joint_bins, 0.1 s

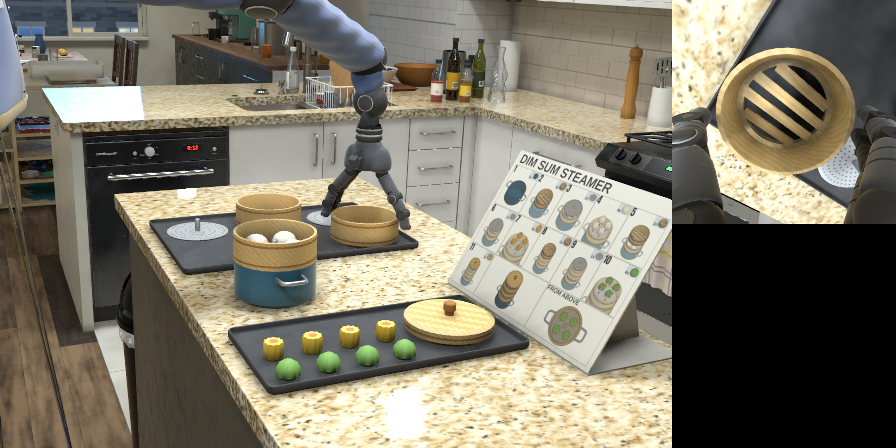R joints 88 6 -114 63 -68 8 10, 908 35 60, 0 -1 -100, -75 66 -1, 152, tips 0 -100 172, 15 98 173, -15 98 174. Torso joints 917. Base. Camera 501 -1705 583, 18 94 -29, 98 -18 3

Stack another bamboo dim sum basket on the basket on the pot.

128 128 128 128 128 128 128 255 128 128 128 128 128 128 128 128 128 128 128 128 128
